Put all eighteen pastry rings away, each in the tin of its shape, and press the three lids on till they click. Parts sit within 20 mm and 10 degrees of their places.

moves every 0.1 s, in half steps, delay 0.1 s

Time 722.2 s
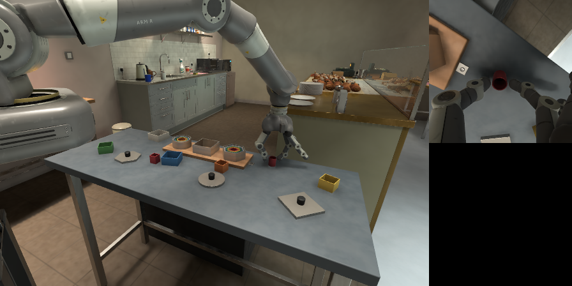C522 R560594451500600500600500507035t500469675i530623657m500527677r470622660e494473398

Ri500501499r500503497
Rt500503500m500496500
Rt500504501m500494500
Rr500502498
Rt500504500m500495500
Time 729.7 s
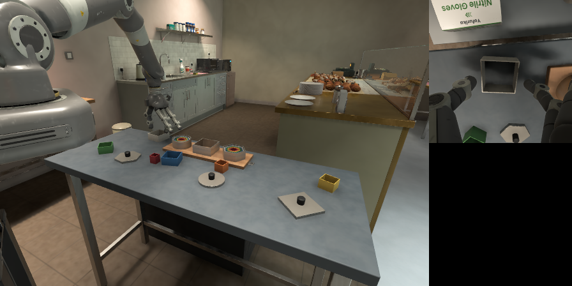C522 R427589523500600500583500444090t500442676i530625657m500555679r470625657e424461444

hold
hold
R499506502t500501500m500498500
R499514502501500498500t500503500i500497502m500496500r500495504
R500522500t500501500i500500499m500499500r500499500
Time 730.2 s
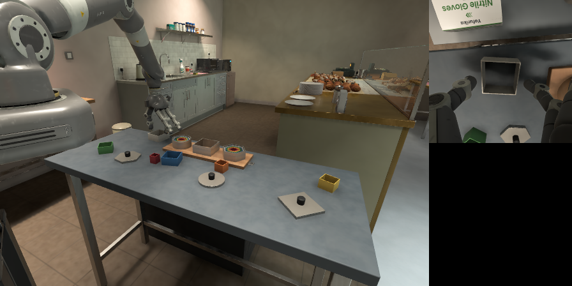C522 R427590524500600500583500445088t500443676i530624658m500554679r470624658e423462444

R498522499t500503500i500497502m500496500r500496503
R499518498t500501500i500502498m500498500r500503498
R500510500t500503500i500498502m500495499r500498502
Rt500501500i500502498m500501500r500503498
R500500500i500502499m500502500
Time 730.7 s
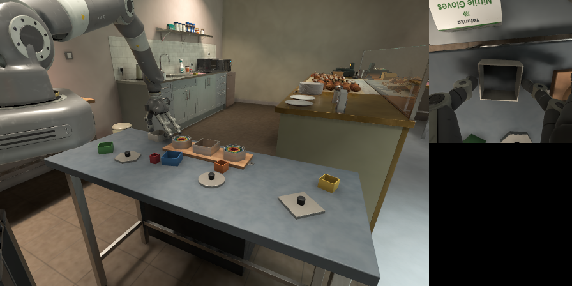C522 R427594524500600500583500445081t500445676i530622659m500550678r470621661e423465445

Rt500499500m500503500
hold
Rt500504500m500496500
Rt500505500m500495500
Rm500495500
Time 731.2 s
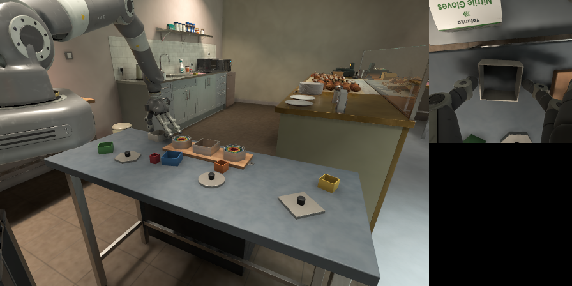C522 R427594524500600500583500445079t500447676i530625657m500550678r470624658e423465445

Rt500505500m500495500
Rt500501500m500499500
Rt500502500i500498502m500495500r500499501
R500498500i500495504r500496503
R500486500t500503499i500494505m500495499r500495504
R501470498i500495504r500495504
R508446494i500494505r500493505
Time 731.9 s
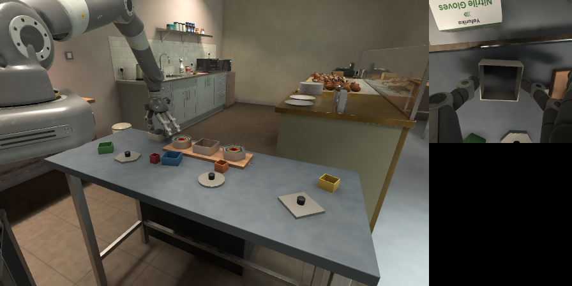C522 R427591524500600501583500445075t500449676i530619662m500547678r470619662e423462444

R518426487t500504500i500494504
R542426471500498500500r500494504
R567442451498496499500e543436460
R582464441498496501500t500503500i500497502m500495500r500497502
R587480438499494502500
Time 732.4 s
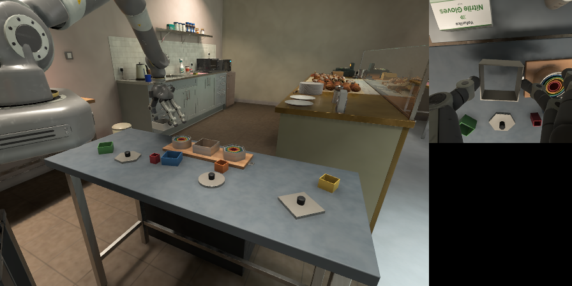C522 R440575514501600501585500447075t500450676i530613666m500548678r470612667e431446435

R586492435
R586496435498496499500
R588500434498494499500
R589500437498494499500
R589500437498496499500
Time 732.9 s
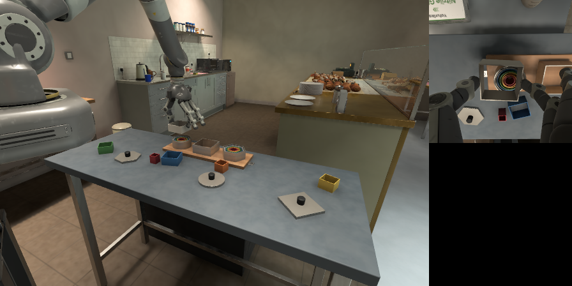C522 R464574496500600500587500451075t500450676i530610668m500548678r470611667e444438425

R588500436500496500500
R586502435500496500500
R583504439498496499500e550496465
R570510447498496499500e546502470
R555516460e533506480
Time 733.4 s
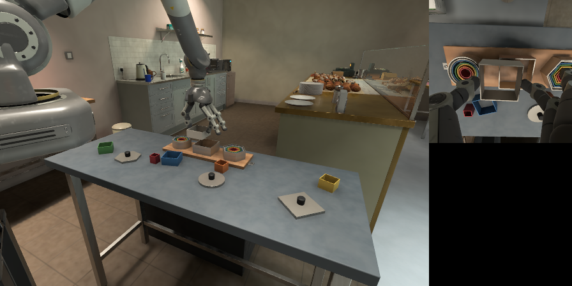C522 R487575480500600500589500455075t500450676i530610668m500548678r470611667e457436416

R534518477e519508491
R516516488e511508499
R506508495e504504501
hold
R500500500500498500500
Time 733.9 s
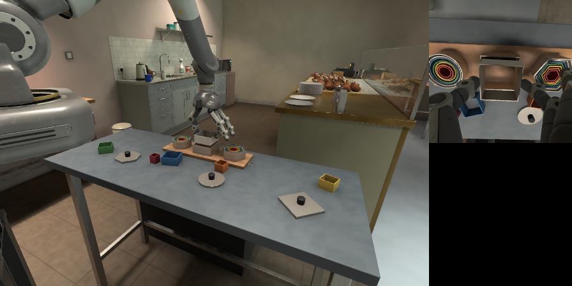C522 R492578476501600500589500455075t500450676i530610668m500548678r470611667e460438415

hold
hold
R498510501
R498522501
R498530501
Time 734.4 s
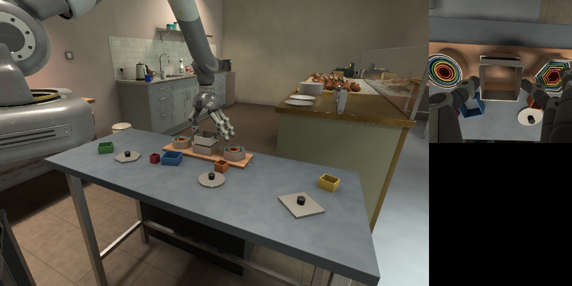C522 R491581476500600500590500456075t500450676i530610668m500548678r470611667e461440416

R499528502
R500522500
R501514498
hold
hold
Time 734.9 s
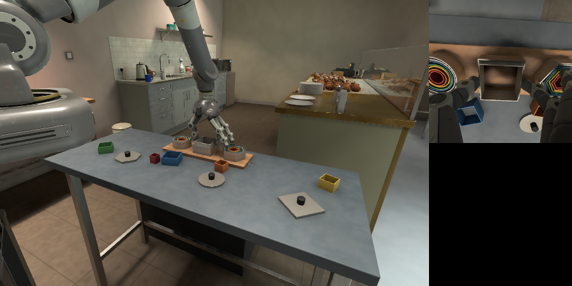C522 R491586476500600500590500456075t500450676i530610668m500548678r470611667e462443418

R500500500
hold
Rt500502500m500496500
Rt500501500m500499500
Rt500499500m500501500
Rt500498500m500502500
Rt500497500m500503500
hold
Ri500503498r500502498
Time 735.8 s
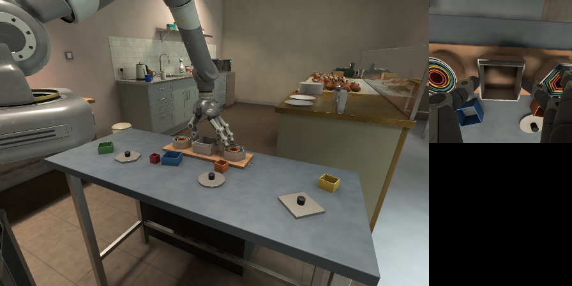C522 R491586476500600500590500456079t500448676i530610668m500550678r470611667e462443418

Ri500508494r500508494
Ri500511492r500511492
Ri500510492r500510493
Ri500507494r500507495
hold
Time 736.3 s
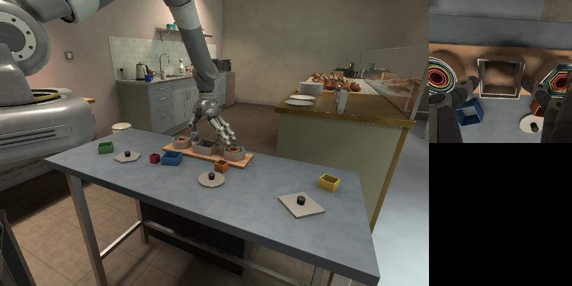C522 R491586476500600500590500456081t500447676i530621660m500551678r470622659e462443418

hold
R499488498i500501499r500500499
R495476496502498501500i500501499
R484476491502488501500r500502498
R473484484500476500500r500503497
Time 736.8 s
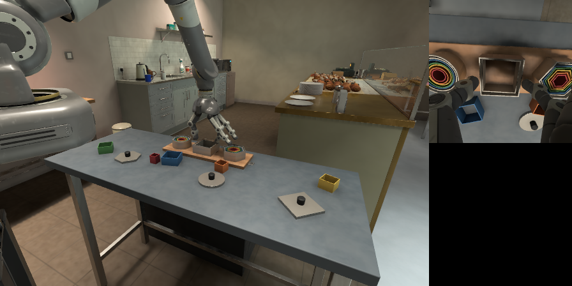C522 R491583476500600501591500458081t500447676i530624657m500551678r470620661e461439416

R472490483501468498500r500503497
R472494483501464498500r500505496
R473498484501464498500r500503497
R475500486500464500500
R477500487500464500500r500505496
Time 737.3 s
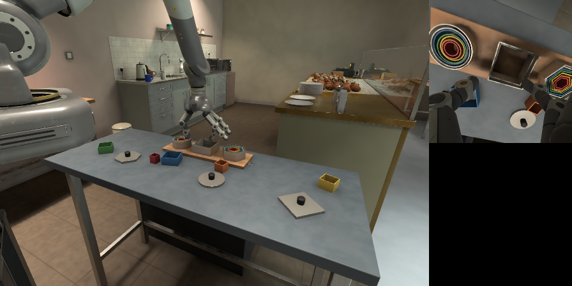C522 R483581471502600502599499488081t500447676i530624657m500551678r470621660e459434412

R477500487501464498500r500505496
R475500484501464498500
R477500485500464500500
R479500487500464500500
R479500487500466500500
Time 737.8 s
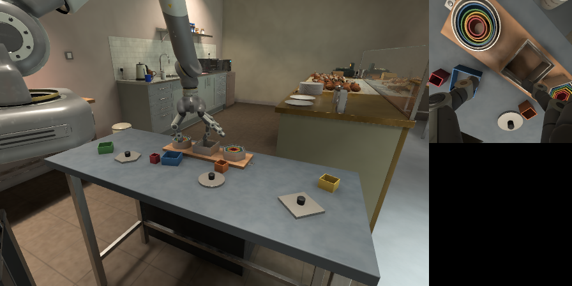C522 R476581468502600503597498523081t500447676i530624657m500551678r470625657e459432409

R479498487501466498500
R477500487501464498500
R477502487500464500500
R481502488500464500500
R479500487501464498500
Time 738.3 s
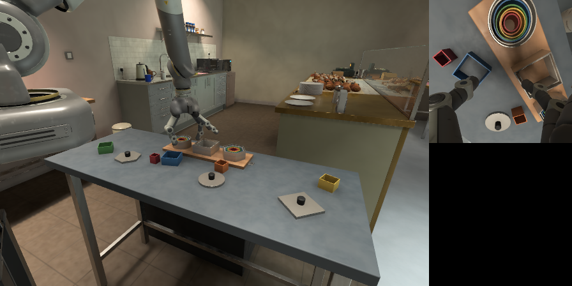C522 R470581464502600504583496555081t500447676i530624657m500551678r470625657e459430407

R477500487501464498500
R477502487500464500500
R479504486500466500500e509500490
R479506486501466498500e506500493
R477506487501464498500e503498497
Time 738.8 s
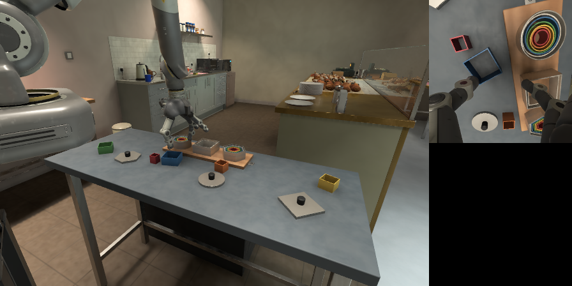C522 R464582461502600505560495580081t500447676i530624657m500551678r470625657e459428405

R475508486500464500500
R477512485500464500500
R479518487501464498500
R480520490501466498500
R486522492500472500500
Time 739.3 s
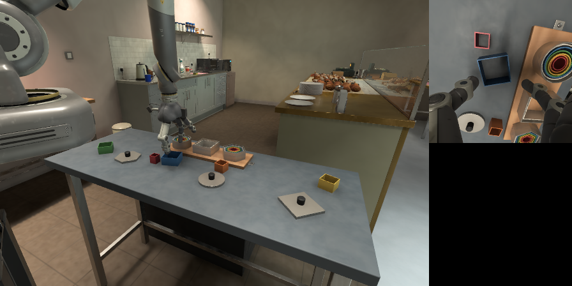C522 R458585457501600506528494596081t500447676i530624657m500551678r470625657e459429406

R495518494500478500500
R501510498
hold
R500500500500500500500
R500500500
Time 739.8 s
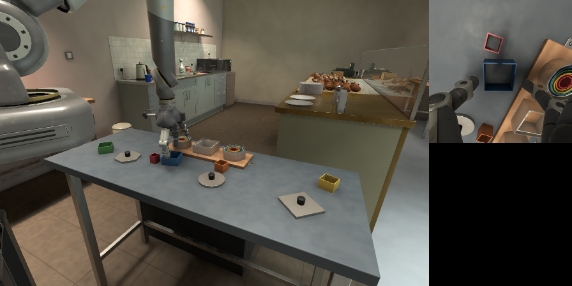C522 R457588456501600506515494599081t500447676i530624657m500551678r470625657e460431408

R500500500500496500500
R500500500501480498500
R500500500501462498500
R500500500499438496500
R500498500500416494500
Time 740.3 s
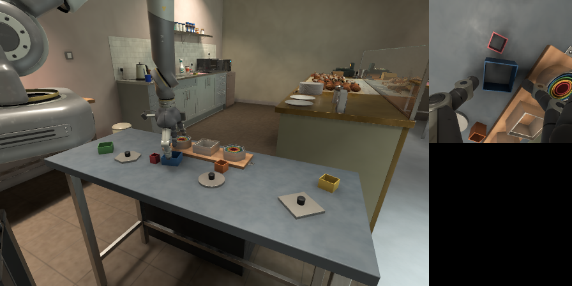C522 R457588456500600507493493600081t500447676i530624657m500551678r470625657e463432406

R500500500500404494500
R500500500500398494500
R500500500500398494500
R500500500500400494500
R500500500500402494500e530518482
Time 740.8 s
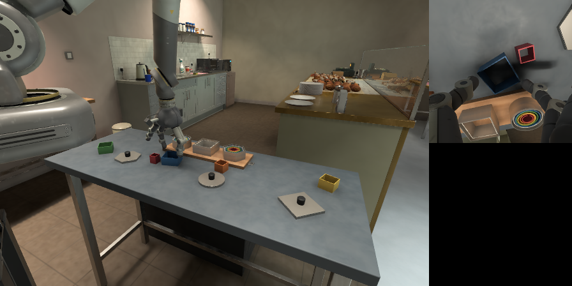C522 R457588457500600507415497553081t500447676i530625657m500551678r470625657e470435402

R500500500500402494500e536522477
R502500501500402494500
R500500500500404494500
R498500501500404494500
R501500498500404494500
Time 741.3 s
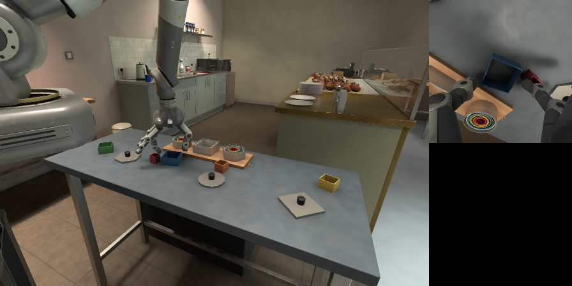C522 R456588457500600507407503462081t500447676i530625657m500551678r470625657e477439398

R502500499500404494500e515510490
R500500500500404494500
R500500500500412494500
R499498502499430496500
R500500500499452496500
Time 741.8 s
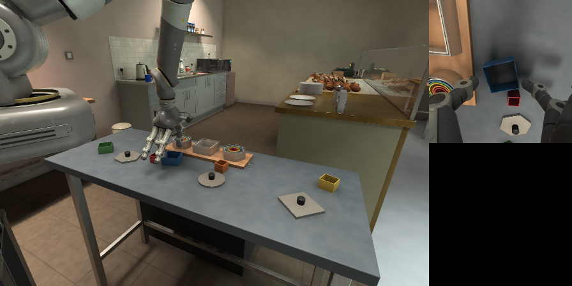C522 R457588456500600506470506405081t500447676i530625657m500551678r470625657e479441396

R500500500501478498500
hold
hold
R501508496496502501500t500503500m500498500
R499516496492502500500i500499501m500496500r500498501
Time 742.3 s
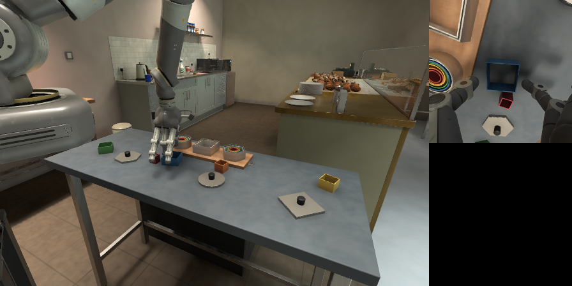C522 R457588456500600506485506401081t500447676i530625657m500551678r470625657e480442396

R499522498492500500500t500503500i500496503m500495500r500496504
R500524500492500500500i500500501m500498500r500499500
R499518502i500501499r500502499
R500510500m500501500
R500504500
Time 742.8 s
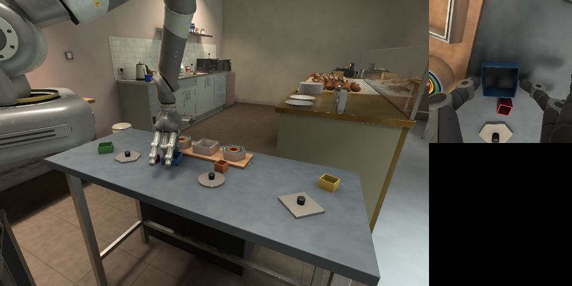C522 R456594456500600500485500401075t500450676i530624657m500547678r470624658e480446401

hold
hold
hold
Rt500505500m500495500
hold
Rt500505500m500495500
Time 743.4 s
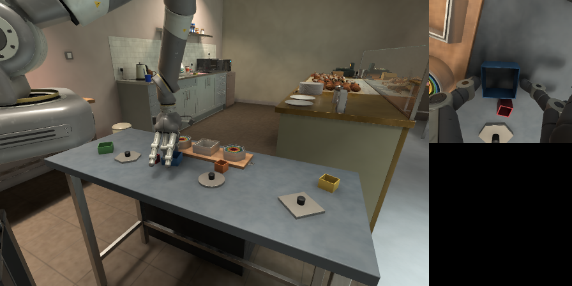C522 R456594456500600500485500401069t500452676i530624657m500545678r470625657e480446401

Rt500505500m500495500
Rt500501500m500498500
Rt500503499i500498502m500495499r500496503
R500494500i500496503r500494505e507502492
R501482498i500495504m500495499r500493506e504494487
R504464501t500503500i500495504r500492506
R507440504500504500500i500496503r500493505
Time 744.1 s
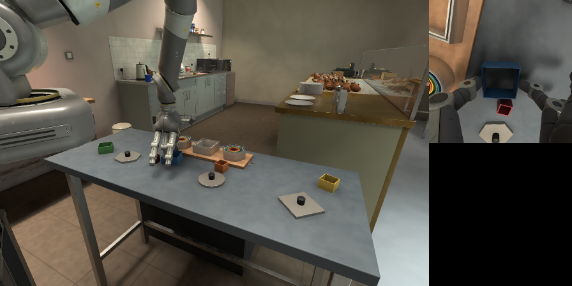C522 R457591456500600500485500401065t500454675i530620660m500542678r470619662e480444398

R523430513499508502500i500496503r500495504
R548436529499514502500i500496503r500496503
R571454542500520500500
R583476549500522500500
R585492552500520500500i500497502
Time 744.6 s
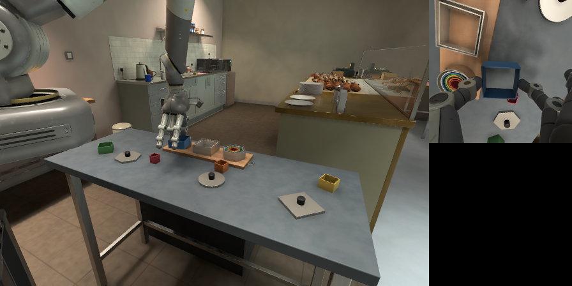C522 R469576463500600500472500404065t500454676i530615664m500542678r470611667e481440392

R585500550500520500500
R574504545500518500500
R560508536500514500500i500498502e514536515
R543510525501508498500e512530510
R525512514501506498500
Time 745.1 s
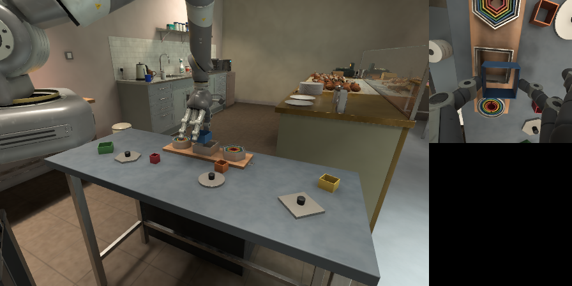C522 R489577475499600499457499410065t500454676i530613666m500542678r470611668e485450396

R512508508i500498502
R503504503
hold
hold
hold
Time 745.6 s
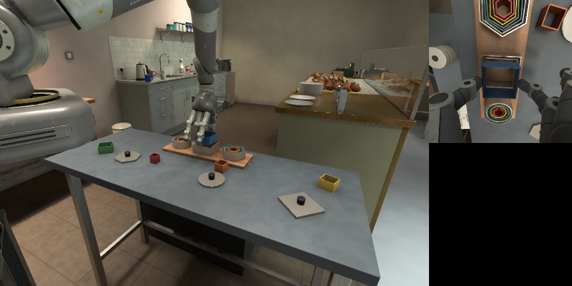C522 R491578476500600499455499411065t500454676i530611668m500542678r470611668e486452397

R500508500502500499500
R499518502
R500524500
R500526500501500498500
R500520500
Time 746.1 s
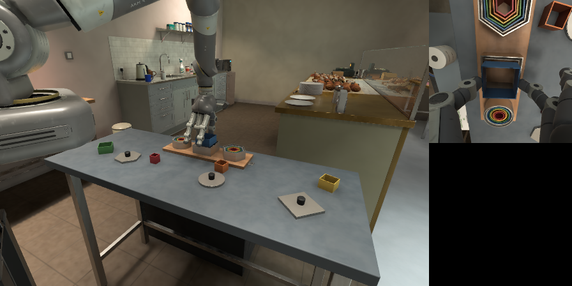C522 R491583477500600500455500411065t500454676i530610668m500542678r470611668e486454398

R500510500
R500504500
hold
hold
hold
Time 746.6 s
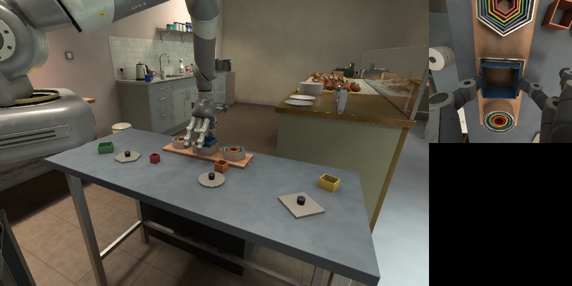C522 R491585477501600501455501411066t500454676i530610668m500543678r470611668e486455399

Rt500502500m500498500
Rt500499500m500499500
Rt500498500m500502500
Rt500497500m500503500
hold
Ri500501499m500502500r500501499
Ri500507495r500507495
Ri500511492r500510492
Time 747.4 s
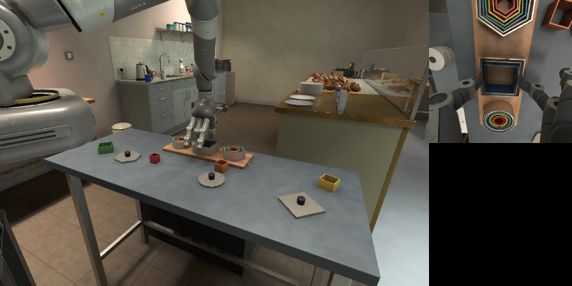C522 R491585477501600501455501411071t500452676i530612667m500546678r470612667e486455399

Ri500511492r500510492
Ri500507494r500507494
Ri500504497r500505496
R500494500i500503497
R500482500
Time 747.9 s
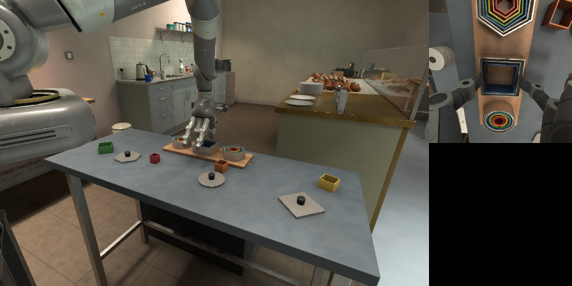C522 R491584477501600501455501411071t500451676i530623659m500546678r470624657e486454398

R483472501500502500500
R454468501500506500500
R426474503500510500500
R407486504500516500500
R396496505499518502500
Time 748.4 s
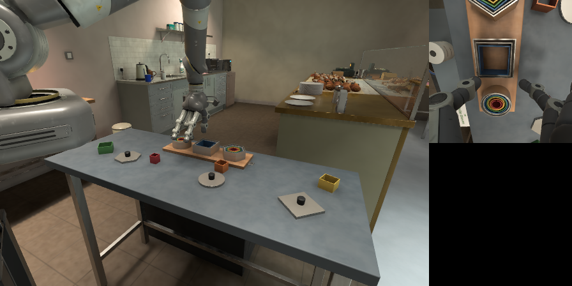C522 R476578477501600501448501414071t500451676i530625657m500546678r470624657e481447400

R396498505499518502500
R396498505500518500500e466484530
R397500503500520500500
R397500503499520502500
R396500505499520502500
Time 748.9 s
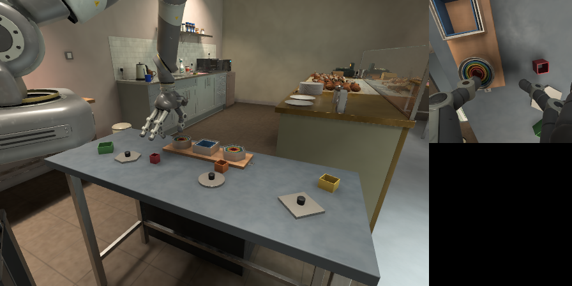C522 R448578479501600501433501426071t500451676i530625657m500546678r470624657e470442409

R396500505499520502500
R396500505499522502500
R396500505500522500500
R398500506500520500500
R398500506499520502500
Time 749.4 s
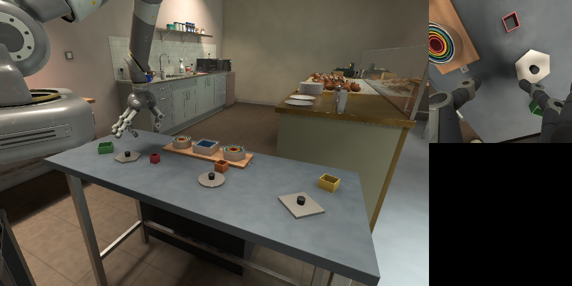C522 R419578480501600500419501441071t500451676i530625657m500546678r470624657e456440420

R397500503499520502500
R397504503500520500500e448508537
R396506505500520500500
R398512506501518502500
R403520505501516502500
